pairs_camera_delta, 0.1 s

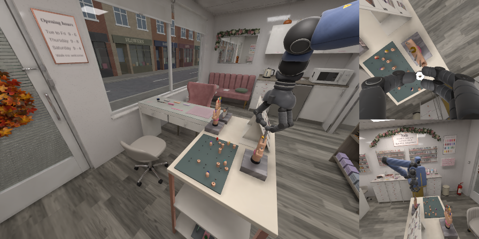R 396 37 546, -1 88 47, 32 45 -83, 9, tips 0 -17 158, 15 14 160, -15 14 160. Camera 1413, 0 -88 -47

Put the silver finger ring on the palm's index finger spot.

position x=+11 y=+2 z=+6 rotation rx=+0.0 ry=-0.1 rz=-0.6 grip=-3 thumb thumb_x=+0 thumb_y=+1 thumb_z=+0 index index_x=+0 index_y=-1 index_z=-1 middle middle_x=+0 middle_y=-1 middle_z=-1
